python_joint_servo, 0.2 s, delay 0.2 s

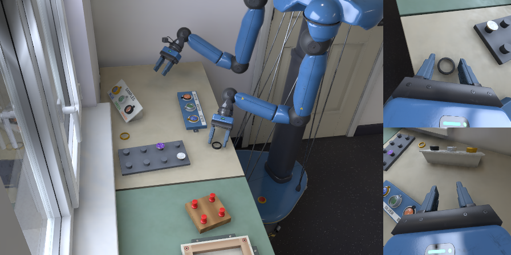R joints 41 -1 118 47 -89 126, 493 -355 118, 72 34 -60, 42 -91 0, 45. L joints -44 -9 109 -52 -97 -97, 414 137 20, 53 58 -62, 74 -67 1, 57. Torso joints 641. Base. Camera 1112 1255 1238, -34 -67 -65, -91 42 4
right.servo_j([0.707, -0.016, 2.058, 0.816, -1.550, 2.195])
right.gripper.move(0.045)
left.servo_j([-0.765, -0.153, 1.898, -0.910, -1.700, -1.684])
left.gripper.move(0.057)
torso.move(0.641)
base.move(0.000, 0.000, 0.000)

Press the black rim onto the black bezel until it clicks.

left.servo_j([-0.765, -0.152, 1.897, -0.910, -1.700, -1.684])
left.gripper.move(0.033)
